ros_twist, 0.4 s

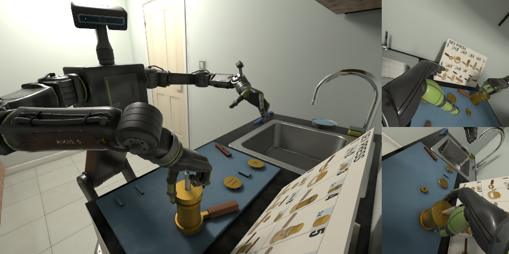R 553 -205 121, 0 0 -100, 31 95 0, 68, tips 15 4 124, 24 87 125, 6 86 125, -10 40 66, -21 39 60. L 583 169 235, -7 -90 -43, -100 7 0, 96, tips 15 12 123, 21 -106 124, 4 -106 125, -13 -107 122, -28 -104 102. Base. Camera 743 -488 420, -49 79 -37, 85 52 -3

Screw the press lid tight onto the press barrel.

right_twist: {linear: {x: -0.001, y: 0.000, z: -0.008}, angular: {x: 0.00, y: 0.00, z: -0.09}}
right_gripper: {position: 0.049}
right_thumb: {thumb_x: 0.007, thumb_y: 0.081, thumb_z: -0.017}
right_index: {index_x: -0.005, index_y: -0.042, index_z: -0.005}
right_middle: {middle_x: 0.000, middle_y: -0.038, middle_z: -0.010}
right_ring: {ring_x: 0.000, ring_y: 0.001, ring_z: -0.010}
right_little: {little_x: 0.002, little_y: 0.004, little_z: -0.012}
left_twist: {linear: {x: -0.001, y: 0.000, z: 0.000}, angular: {x: 0.00, y: 0.00, z: 0.00}}
left_gripper: {position: 0.096}
left_thumb: {thumb_x: 0.000, thumb_y: 0.000, thumb_z: 0.000}
left_index: {index_x: 0.000, index_y: 0.000, index_z: 0.000}
left_middle: {middle_x: 0.000, middle_y: 0.000, middle_z: 0.000}
left_ring: {ring_x: 0.000, ring_y: 0.000, ring_z: 0.000}
left_little: {little_x: 0.000, little_y: 0.000, little_z: 0.000}
cmd_vel: {linear: {x: 0.000, y: 0.000}, angular: {z: 0.000}}
